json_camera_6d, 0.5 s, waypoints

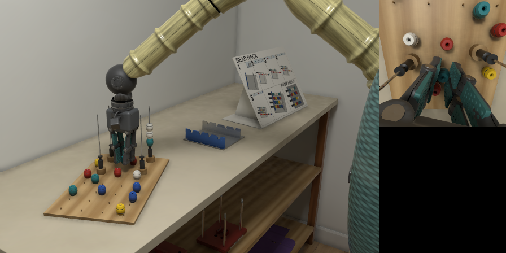R -194 88 1230, -1 95 32, -90 -15 40, 18. Base. Camera 541, 1 -94 -33
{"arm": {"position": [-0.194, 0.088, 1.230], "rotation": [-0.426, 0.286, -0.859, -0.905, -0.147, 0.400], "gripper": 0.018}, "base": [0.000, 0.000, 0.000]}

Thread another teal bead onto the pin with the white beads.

{"arm": {"position": [-0.189, -0.021, 1.195], "rotation": [-0.420, 0.294, -0.858, -0.907, -0.147, 0.394], "gripper": 0.000}, "base": [0.000, 0.000, -0.001]}
